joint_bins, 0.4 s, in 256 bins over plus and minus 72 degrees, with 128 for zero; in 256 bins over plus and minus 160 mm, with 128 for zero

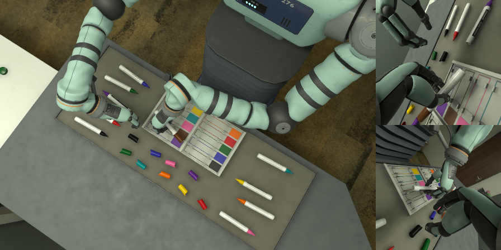R joints 44 41 -25 78 129 -108 -48, 493 -197 941, 8 14 -99, -30 95 11, 30, tips 12 18 105, 18 61 105, 4 61 106. L joints 51 0 -55 85 48 -112 84, 431 -103 890, -7 17 -98, -94 32 12, 11, tips 13 -25 105, 18 -49 105, 3 -48 105. Torso joints 305. Base. Camera 560 63 1893, -16 -10 -98, -54 84 0

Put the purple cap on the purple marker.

138 130 109 113 152 81 94 93 128 128 128 128 128 128 128 128 128 123 127 122 129 114 130 157 0 128 128 128 128 128 128 128 128 128 129 128 128 128
